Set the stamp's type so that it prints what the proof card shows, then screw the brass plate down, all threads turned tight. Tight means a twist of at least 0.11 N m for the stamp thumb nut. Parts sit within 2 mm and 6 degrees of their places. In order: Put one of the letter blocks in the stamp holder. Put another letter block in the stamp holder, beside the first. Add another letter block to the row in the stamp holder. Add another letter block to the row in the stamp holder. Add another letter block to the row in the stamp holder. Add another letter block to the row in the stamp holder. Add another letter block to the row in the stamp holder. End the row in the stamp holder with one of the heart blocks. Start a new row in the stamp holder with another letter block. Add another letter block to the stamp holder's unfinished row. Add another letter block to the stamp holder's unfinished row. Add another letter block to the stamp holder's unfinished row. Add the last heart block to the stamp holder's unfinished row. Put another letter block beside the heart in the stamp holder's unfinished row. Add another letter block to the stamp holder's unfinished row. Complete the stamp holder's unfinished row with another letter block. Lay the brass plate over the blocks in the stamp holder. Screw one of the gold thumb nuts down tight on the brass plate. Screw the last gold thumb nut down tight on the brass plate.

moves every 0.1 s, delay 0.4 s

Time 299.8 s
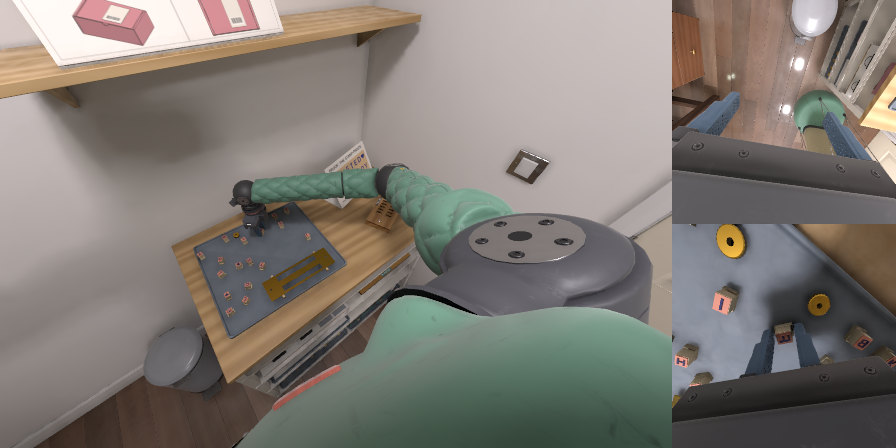C550 R424691404500600500514500599028e548614393 L329627247500600500579500562110e342568120 E462549

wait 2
R501495500
R501489500
R502478500
R504469500
R511468503500499500500e506486507
R520474506500497500500e514485507
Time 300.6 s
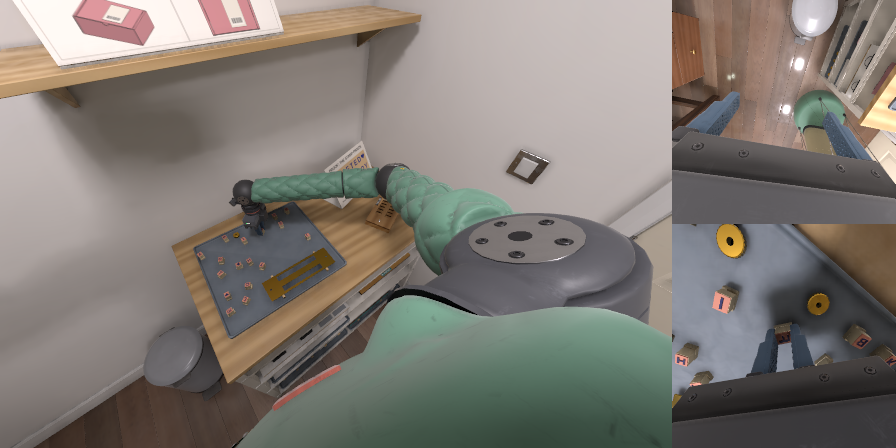C550 R424690405500600500514500599018e548614393 L329627247500600500579500562110e342568120 E462549

R533485510500495500500e525488504
R544494514500493500500e535489502
R553498516499490500500
R556499517499488500500
R559499518500485500500
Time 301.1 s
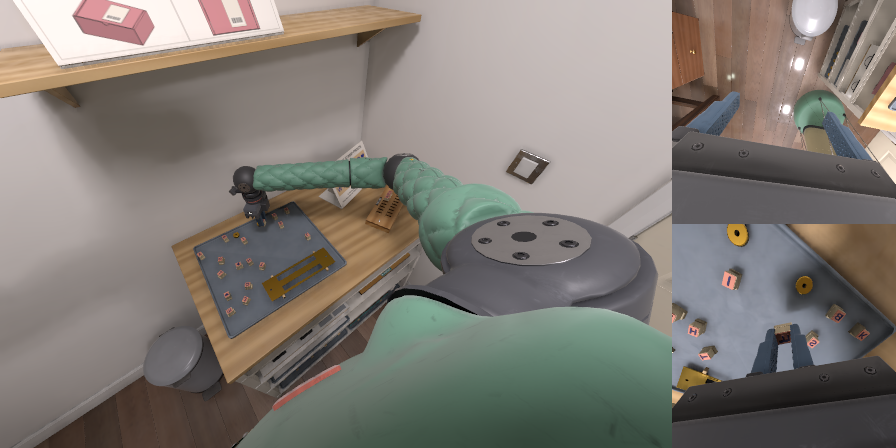C550 R429676406500600500511500599018e554608396 L329627247500600500579500562110e342568121 E462549

R558499517500484500500
R559499518500483500500
R558499518500483500500e542479493
R558499518500482500500
R558499518500482500500
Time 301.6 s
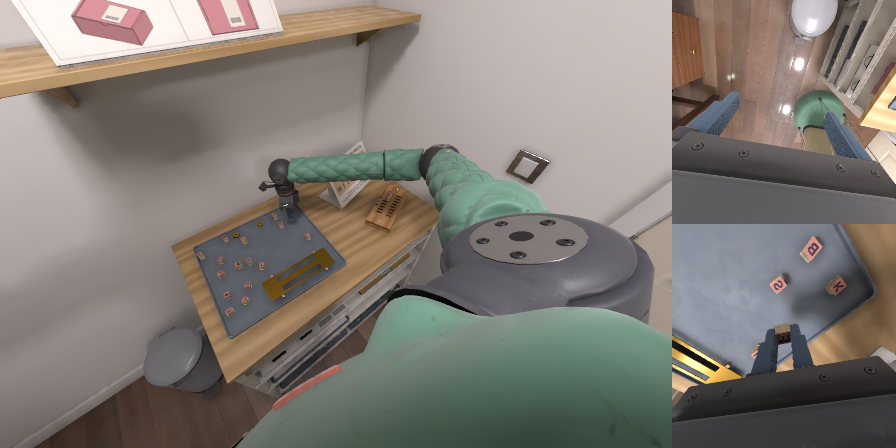C550 R458676415500600500488500599018e579600395 L329627246500600500579500562110e341568120 E462549

R559499518500483500500
R558499517500483500500
R559499518500482500500
R557499518500483500500
R557499518500483499500
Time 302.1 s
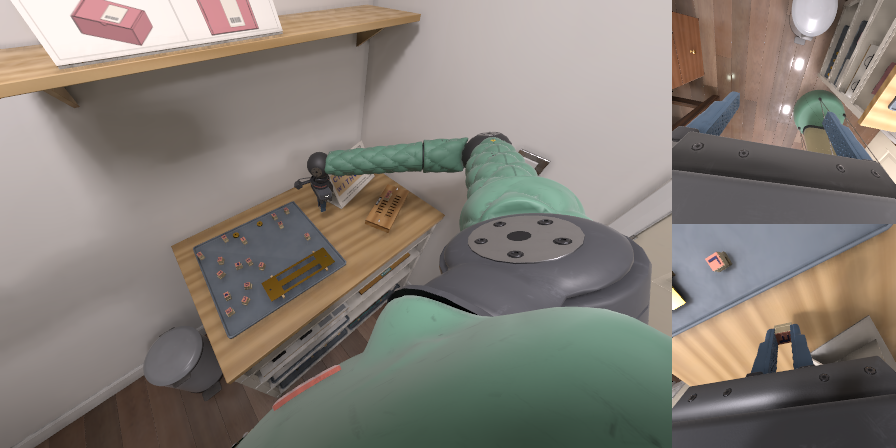C550 R490676425500600500456500590018e604588389 L329627246500600500579500562110e341568120 E462549

R558499518500483499500
R559499517500484500500
R559498517500485500500
R555498517500488500500
R552499516500490500500
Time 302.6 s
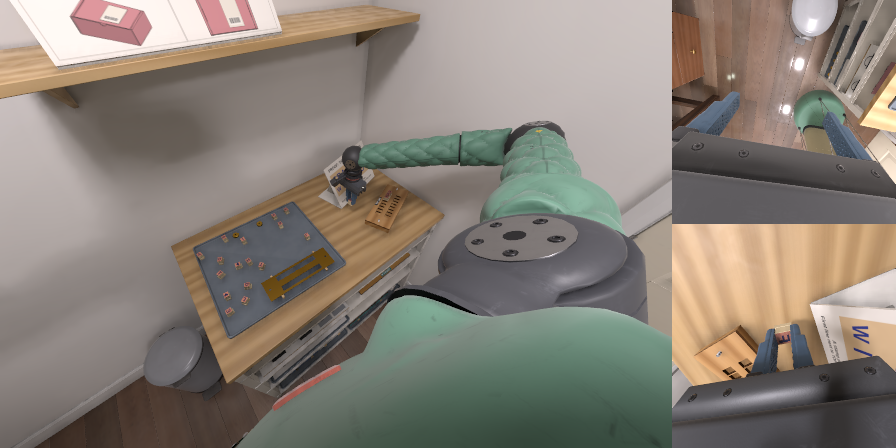C550 R520676435500600500429500571018e624577381 L328626247500600500579500562110e340568121 E462549

R542501512500493500500
R533503509501495500500
R519506505501497500500
R508506502
R502504500
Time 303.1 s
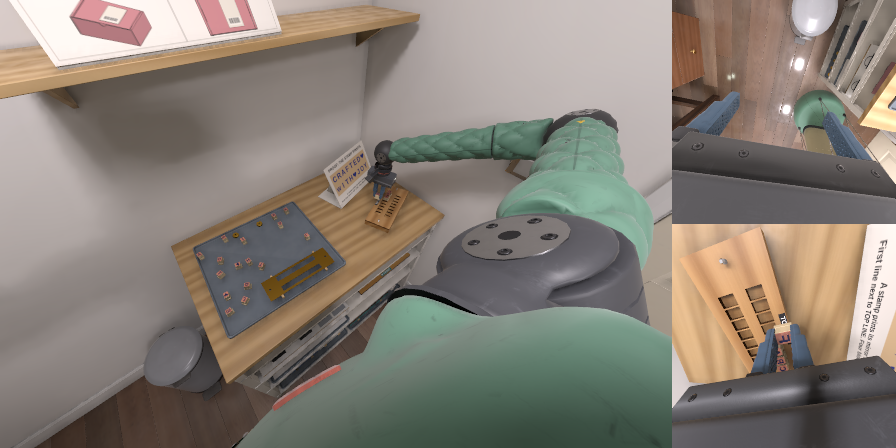C550 R550676444500600500415500552018e637566372 L328626247500600500579500562110e340568121 E462549

R501501499
hold
hold
hold
hold
